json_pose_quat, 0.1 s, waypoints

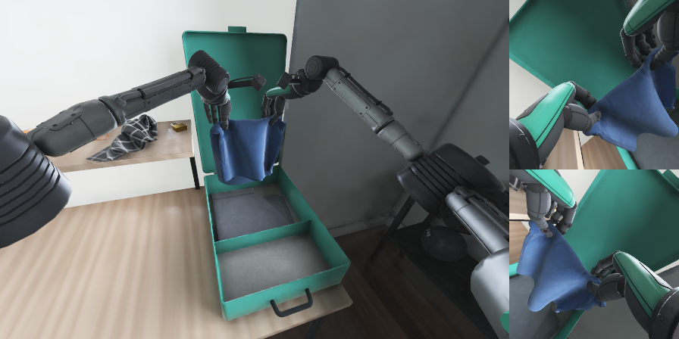R 691 -258 372, 19 8 -98, 90 39 21, 4, tips 17 41 123, 21 61 126, 4 59 125, -13 55 122, -28 55 109. L 691 -109 370, 21 -5 -98, -96 19 -22, 2, tips 17 -43 122, 21 -62 126, 5 -59 125, -13 -55 122, -27 -55 109. Base. Head -17 30. Camera 124 -27 599, 78 -25 -57, -29 -96 2
{"right": {"position": [0.691, -0.258, 0.372], "rotation": [0.057, 0.547, 0.831, 0.087], "gripper": 0.004, "thumb": [0.017, 0.041, 0.123], "index": [0.021, 0.061, 0.126], "middle": [0.004, 0.059, 0.125], "ring": [-0.013, 0.055, 0.122], "little": [-0.028, 0.055, 0.109]}, "left": {"position": [0.691, -0.109, 0.370], "rotation": [0.068, -0.631, 0.768, -0.085], "gripper": 0.002, "thumb": [0.017, -0.043, 0.122], "index": [0.021, -0.062, 0.126], "middle": [0.005, -0.059, 0.125], "ring": [-0.013, -0.055, 0.122], "little": [-0.027, -0.055, 0.109]}, "base": [0.000, 0.000, 0.000], "head": [-0.296, 0.524]}

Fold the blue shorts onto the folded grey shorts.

{"right": {"position": [0.700, -0.261, 0.362], "rotation": [0.086, 0.543, 0.829, 0.100], "gripper": 0.000, "thumb": [0.019, 0.066, 0.111], "index": [0.020, 0.043, 0.119], "middle": [0.005, 0.051, 0.122], "ring": [-0.013, 0.053, 0.121], "little": [-0.028, 0.056, 0.109]}, "left": {"position": [0.700, -0.112, 0.360], "rotation": [0.095, -0.629, 0.765, -0.101], "gripper": 0.000, "thumb": [0.019, -0.065, 0.112], "index": [0.021, -0.044, 0.119], "middle": [0.005, -0.050, 0.121], "ring": [-0.012, -0.054, 0.122]}, "head": [-0.292, 0.526]}
